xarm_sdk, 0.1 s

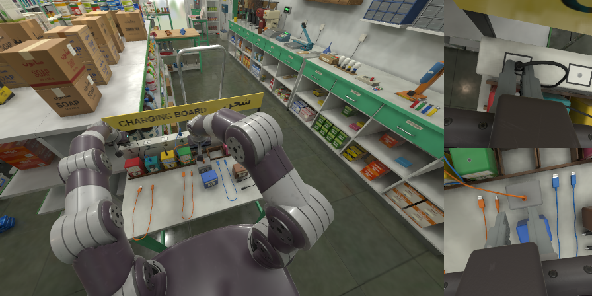R 511 -57 230, 38 0 -93, 1 -100 0, 26. L 703 320 183, 51 0 -86, 1 -100 0, 11. Base. Camera 19 -21 771, 64 -19 -74, -29 -96 0
right.set_servo_cartesian([510.8, -56.6, 229.9, 180.0, -22.1, 0.5])
right.set_gripper_position(233)
left.set_servo_cartesian([703.3, 319.6, 182.9, 179.9, -30.8, 0.4])
left.set_gripper_position(95)
base.move(0.0, 0.0, 0.0)

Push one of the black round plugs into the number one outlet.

left.set_servo_cartesian([703.2, 319.7, 177.9, 180.0, -30.9, 0.5])
left.set_gripper_position(0)
base.move(-0.1, 0.1, 0.0)
